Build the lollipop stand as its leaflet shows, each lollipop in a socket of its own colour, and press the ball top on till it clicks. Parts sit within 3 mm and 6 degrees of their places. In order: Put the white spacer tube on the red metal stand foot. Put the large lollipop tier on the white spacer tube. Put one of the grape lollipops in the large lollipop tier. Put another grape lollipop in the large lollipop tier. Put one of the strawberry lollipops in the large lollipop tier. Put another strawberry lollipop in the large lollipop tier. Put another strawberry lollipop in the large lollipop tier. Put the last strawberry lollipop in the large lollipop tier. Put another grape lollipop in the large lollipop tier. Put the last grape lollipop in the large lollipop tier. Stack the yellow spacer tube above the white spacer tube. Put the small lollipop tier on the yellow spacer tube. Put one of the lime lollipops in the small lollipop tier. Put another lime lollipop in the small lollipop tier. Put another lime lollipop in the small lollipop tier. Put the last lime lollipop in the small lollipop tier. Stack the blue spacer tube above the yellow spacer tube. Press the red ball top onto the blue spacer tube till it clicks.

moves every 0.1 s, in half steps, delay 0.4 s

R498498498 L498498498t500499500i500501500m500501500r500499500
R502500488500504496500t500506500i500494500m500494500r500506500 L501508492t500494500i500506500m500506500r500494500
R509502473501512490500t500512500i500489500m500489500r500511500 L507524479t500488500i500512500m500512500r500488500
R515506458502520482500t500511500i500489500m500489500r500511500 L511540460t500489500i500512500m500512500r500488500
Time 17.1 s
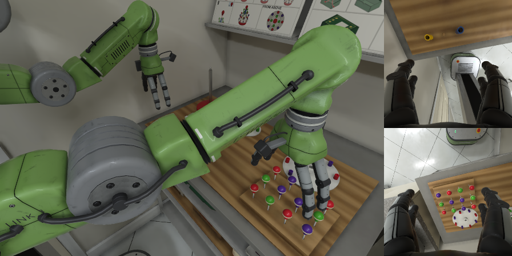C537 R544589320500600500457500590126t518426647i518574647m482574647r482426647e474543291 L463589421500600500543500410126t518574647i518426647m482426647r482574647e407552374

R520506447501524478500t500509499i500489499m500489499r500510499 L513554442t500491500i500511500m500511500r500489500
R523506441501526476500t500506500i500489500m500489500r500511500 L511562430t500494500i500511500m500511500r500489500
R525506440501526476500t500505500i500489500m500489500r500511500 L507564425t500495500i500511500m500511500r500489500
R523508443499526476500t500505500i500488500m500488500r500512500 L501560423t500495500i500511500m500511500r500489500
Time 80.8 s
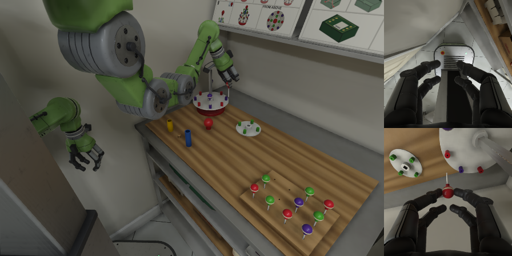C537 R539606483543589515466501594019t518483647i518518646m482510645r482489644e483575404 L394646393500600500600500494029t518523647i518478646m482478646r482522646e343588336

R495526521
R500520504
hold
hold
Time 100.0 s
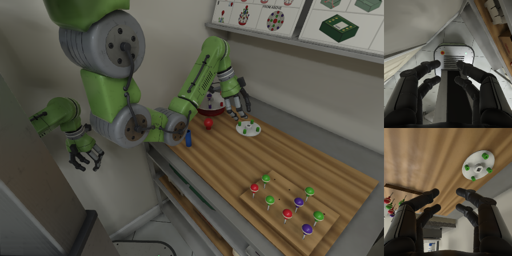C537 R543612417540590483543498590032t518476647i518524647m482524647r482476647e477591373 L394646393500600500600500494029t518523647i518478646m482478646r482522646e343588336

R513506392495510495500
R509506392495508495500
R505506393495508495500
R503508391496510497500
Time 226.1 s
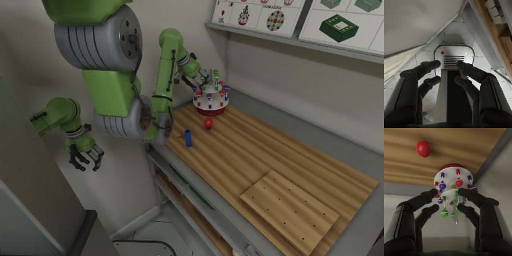C537 R501601462536584541426499567038t518473646i518527646m482527647r482473647e465594379 L394646393500600500600500494029t518523647i518478646m482478646r482523646e343588336

R478542408493520505500
R479544412493518505500
R482546422493518507500
R487542443495514505500
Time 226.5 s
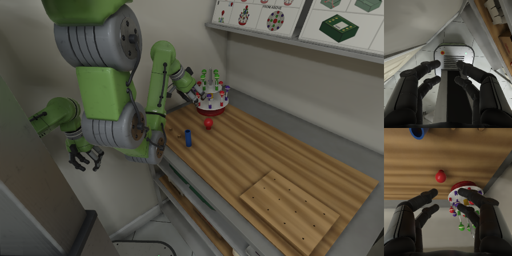C537 R497608442537587532436499577038t518473646i518527646m482527647r482473647e461599363 L394646393500600500600500494029t518523647i518478646m482478646r482523646e343588336

R492534467496510502500
R496522484
hold
hold
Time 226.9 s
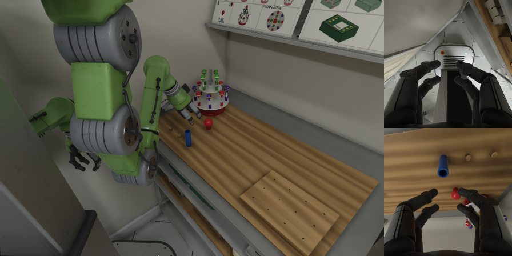C537 R493618424537590524447500585038t518473646i518527646m482527647r482473647e458601346 L394646393500600500600500494029t518523647i518478646m482478646r482523646e343588336

hold
hold
R500522502
R499542504
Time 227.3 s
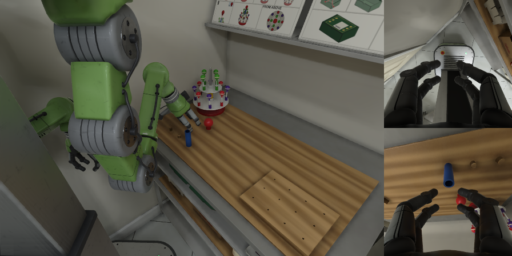C537 R492622421537590522449500586038t518473646i518527646m482527647r482473647e457601341 L394646393500600500600500494029t518523647i518478646m482478646r482523646e343588336

R498542502500500502500
R498530500
R500516498
hold
hold
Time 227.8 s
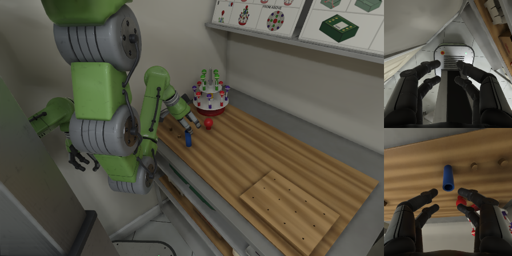C537 R492626422537590521450500586038t518473646i518527646m482527647r482473647e456602340 L394646393500600500600500494029t518523647i518478646m482478646r482523646e343588336

hold
R500500500
hold
hold
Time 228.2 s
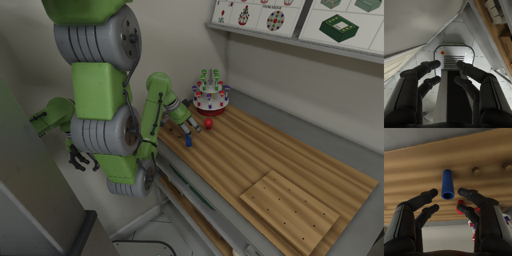C537 R492630422536591521449500586038t518473646i518527646m482527647r482473647e456602338 L394646393500600500600500494029t518523647i518478646m482478646r482523646e343588336

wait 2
Rt500505500i500495500m500495500r500506500
R500498502t500511500i500489500m500489500r500512500
Rt500511500i500488500m500488500r500513500
R500500500m500492500r500508500
Rt500503499i500495498m500495498r500505498
R500496498t500507497i500489495m500492496r500509495
R500480500500498500500t500511495i500484493m500488494r500513493
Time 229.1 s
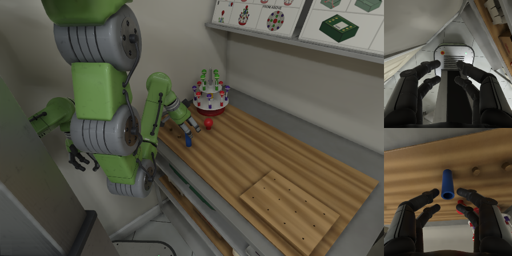C537 R492630422536591522449500586024t518481646i518521647m482521647r482480647e456602339 L394646393500600500600500494029t518523647i518478646m482478646r482523646e343588336

R503458506500494500500i500485494r500510495
R509442525500488500500t500513495i500484494m500492497r500508497
R516432546500482500500
R522432560500476500500
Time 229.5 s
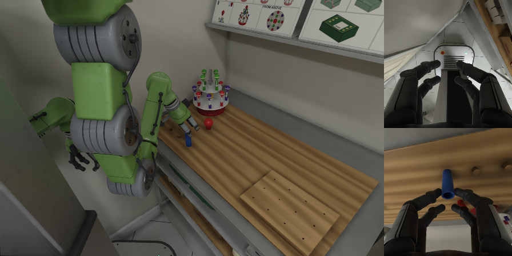C537 R492630422536591521449500586020t518482647i518518646m482513645r482488645e456602339 L394646393500600500600500494029t518523647i518478646m482478646r482523646e343588336

R525434567500474498500r500505498
R527436571500476498500
R527436571500476500500
R527436571502474500500
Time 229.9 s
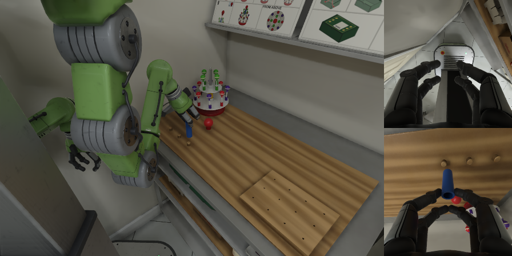C537 R494617429534591525440500580019t518483646i518518646m482507642r482495642e459600352 L394646393500600500600500494029t518523647i518478646m482478646r482523646e343588336

R527438571502474500500
R527440571502474500500
R527440573500476500500
R525440573502476500500
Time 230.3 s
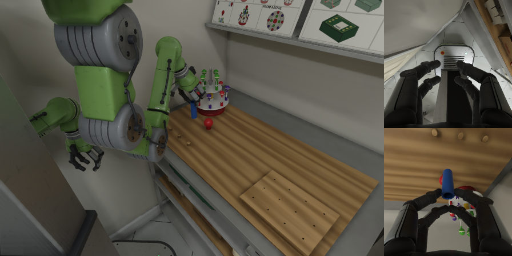C537 R499605443530591530428501570019t518483646i518518646m482507642r482495642e463596366 L394646393500600500600500494029t518523647i518478646m482478646r482523646e343588336

R527438571502474500500
R527440571502474500500
R525440571502474500500
R527442573502474500500
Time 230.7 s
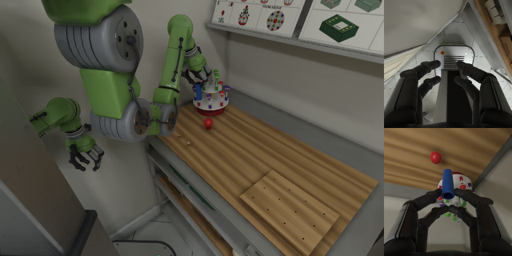C537 R506591461522591535415500553019t518483646i518518646m482507642r482495642e473584387 L394646393500600500600500494029t518523647i518478646m482478646r482522646e343588336

R527444573502476500500
R525450567504478500500
R522460560504480498500
R516478544502484498500
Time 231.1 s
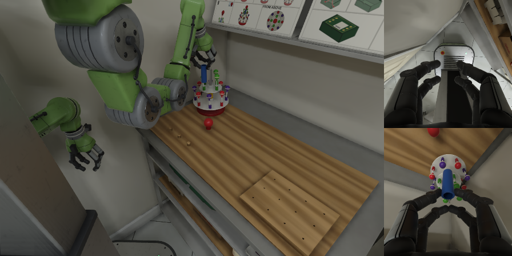C537 R511580475516591538407500538019t518483646i518518646m482507642r482495642e479574398 L394646393500600500600500494029t518523647i518478646m482478646r482523646e343588336

R510494529502490500500
R504502514
hold
hold
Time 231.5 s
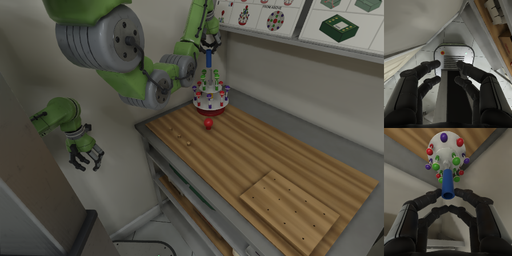C537 R516570490509591540402500522019t518483646i518518646m482507642r482495642e486561410 L394646393500600500600500494029t518523647i518478646m482478646r482522646e343588336

R498498498502500500500
R498498498
hold
hold
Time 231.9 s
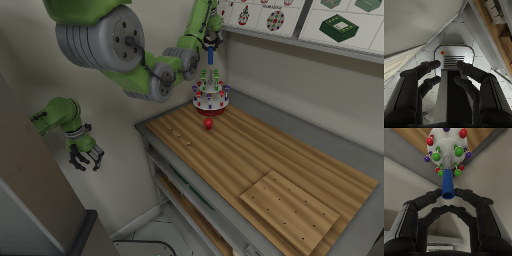C537 R518569495507591541401500517019t518483646i518518646m482507642r482495642e487558412 L394646393500600500600500494029t518523647i518478646m482478646r482522646e343588336

R498500498
R498504500
R498514500
R498522498
R498526496
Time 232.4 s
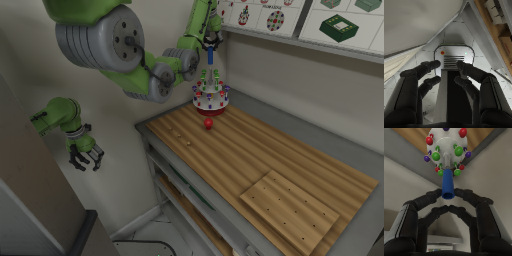C537 R518569495507591542401500517019t518483646i518518646m482507642r482495642e487559412 L394646393500600500600500494029t518523647i518478646m482478646r482522646e343588336

R500524498
R500526498
R500532498
R498546496
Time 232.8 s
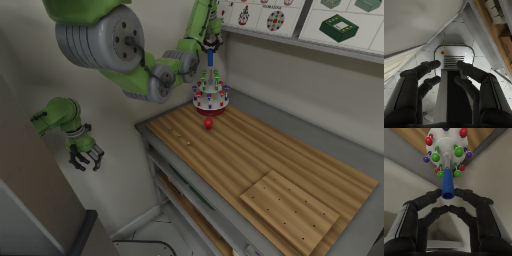C537 R517573495507591542401500517019t518483646i518518646m482507642r482495642e487561412 L394646393500600500600500494029t518523647i518478646m482478646r482523646e343588336

R498560496
R498564498
R498556498
R498542498
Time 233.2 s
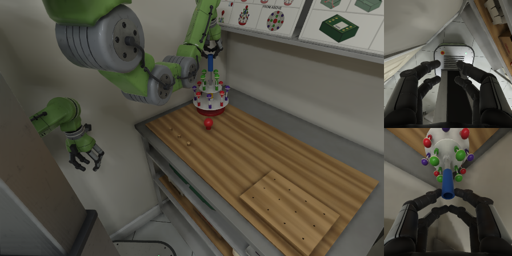C537 R518579495507591542401500517019t518483646i518518646m482507642r482495642e486565410 L394646393500600500600500494029t518523647i518478646m482478646r482523646e343588336

R500526496
R500510496
hold
hold
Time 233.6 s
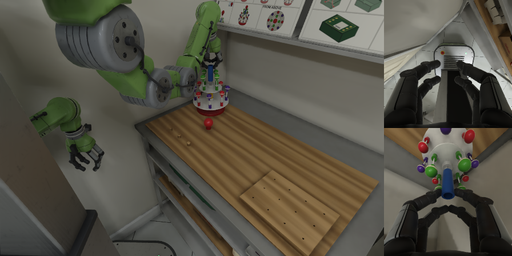C537 R518592495507591542401500517019t518483646i518518646m482507642r482495642e485572407 L394646393500600500600500494029t518523647i518478646m482478646r482523646e343588336

hold
hold
R498500498500498500500t500506498i500492498m500497499r500503499
Rt501500500i500499500m500499500r500501500
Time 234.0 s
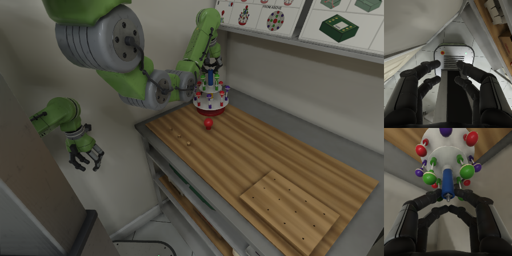C537 R518596495507591542401500517019t518483646i518518646m482507642r482495642e484574406 L394646393500600500600500494029t518523647i518478646m482478646r482523646e343588336

Rt500499500i500501500m500501500r500499500
R500498496t500499500i500501500m500502500r500498500
R496486482t500498500i500502500m500502500r500498500
R494472465500502500500t500497500i500503500m500503500r500497500
R491466447498506500500t500492500i500509500m500513502r500486502
R487468431494510501500t500487500i500514500m500520503r500478503
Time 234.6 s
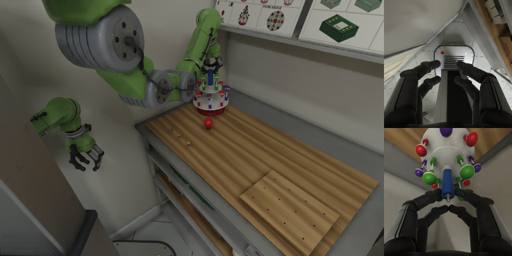C537 R518596495507591542401500516022t519481647i518519646m482508643r482493643e484573406 L394646393500600500600500494029t518523647i518478646m482478646r482523646e343588336

R486484417492512503500t500488500i500513500m500521503r500478503
R486506407492514503500i500507500m500515502r500484502
R488528405492516503500i500503500
R489542409490516503500t500499500m500504500
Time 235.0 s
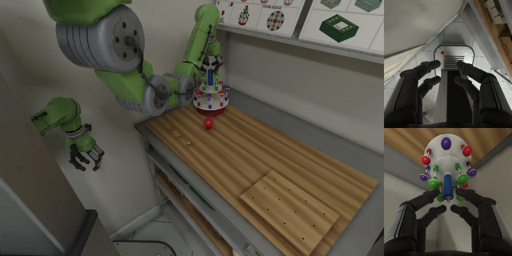C537 R516591487508591541402500519034t519475647i518525647m482515644r482486644e484575403 L394646393500600500600500494029t518523647i518478646m482478646r482522646e343588336

R489556415490516503500
R490568423490516503500r500499500
R492580436490516503500m500501500
R494586450490516503500
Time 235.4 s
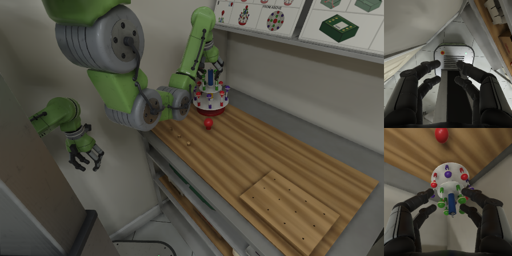C537 R514594467510593536404499529053t519466647i518534647m482533647r482467646e480581392 L394646393500600500600500494029t518523647i518478646m482478646r482523646e343588336

R496590464492514503500
R497586476492514503500
R498570486494512501500
R497548494496508500500
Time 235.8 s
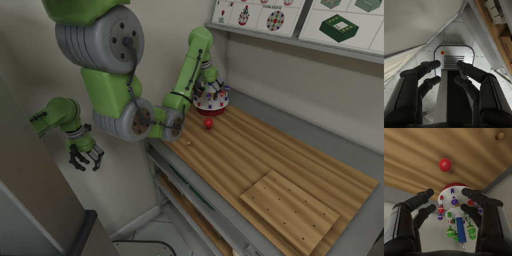C537 R512609452512595529409499540053t519465647i518535647m482535646r482466646e474590379 L394646393500600500600500494029t518523647i518478646m482478646r482523646e343588336

R498524498
hold
hold
hold
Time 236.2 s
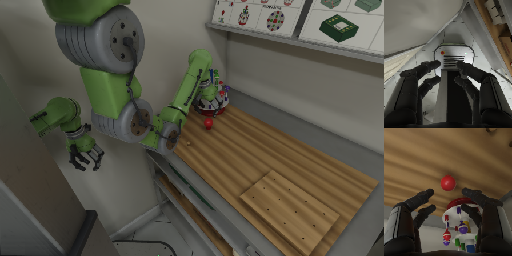C537 R512626448513596523413500549053t519465647i518535647m482535646r482466646e470597372 L394646393500600500600500494029t518523647i518478646m482478646r482522646e343588336

hold
R498520496
R498540496
R498546498
R500540498
R500532498
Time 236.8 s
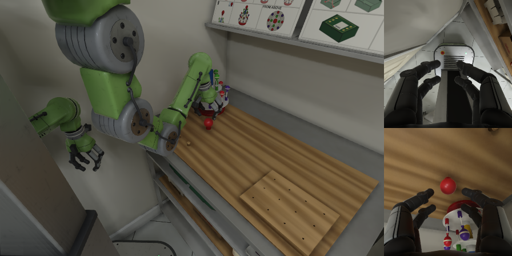C537 R511628448513597522413500550053t519465647i518535647m482535646r482466646e470598371 L394646393500600500600500494029t518523647i518478646m482478646r482523646e343588336

R500522498
R498510498
hold
hold
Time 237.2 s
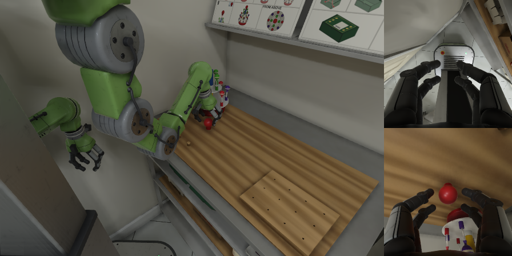C537 R511637448513597522413500550053t519465647i518535647m482535646r482466646e469600369 L394646393500600500600500494029t518523647i518478646m482478646r482523646e343588336

hold
hold
Rt500506500i500494500m500495500r500505500
R500500500t500511500i500489500m500489500r500511500
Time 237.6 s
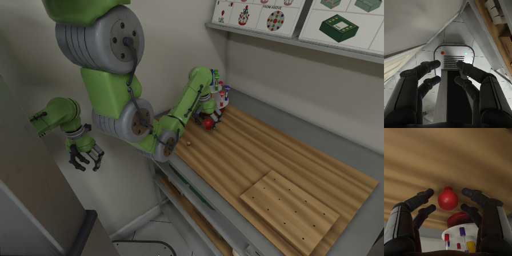C537 R511640448513597522413500550053t519465647i518535647m482535646r482466646e468600368 L394646393500600500600500494029t518523647i518478646m482478646r482522646e343588336

Rt500512500i500488500m500488500r500512500
Rt500513500i500488500m500488500r500512500
Rt500512500i500488500m500488500r500511500
Rt500506500i500489500m500489500r500511500
Rt500502498i500496498m500496498r500502499
Rt500506497i500492496m500491496r500506497
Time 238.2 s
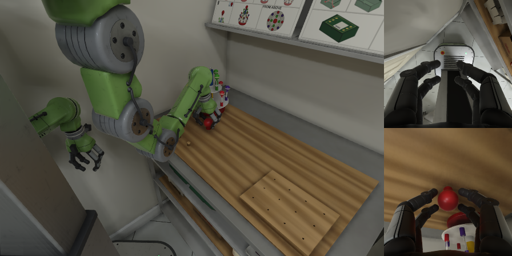C537 R511640448513597522413500550035t519475647i518526647m482526647r482474646e468600368 L394646393500600500600500494029t518523647i518478646m482478646r482523646e343588336

R500500498i500494496m500493496
R500494498t499505498i500496498m500495498r500505498
R500474498
R500450500
